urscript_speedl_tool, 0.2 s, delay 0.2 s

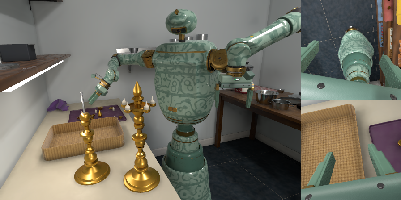R -382 324 1106, -66 71 -26, -37 0 93, 61. L 323 239 711, 0 100 1, -99 0 11, 110. Base. Camera 523, -1 28 96, 100 3 0

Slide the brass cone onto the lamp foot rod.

speedl(in_tool([-0.049, 0.241, 0.026, -0.24, 0.00, 0.27]), a=5) # right
rq_move(114) # right
speedl(in_tool([0.000, 0.000, 0.000, 0.00, 0.00, 0.00]), a=5) # left
rq_move(0) # left
set_base([0.000, 0.000, 0.00])
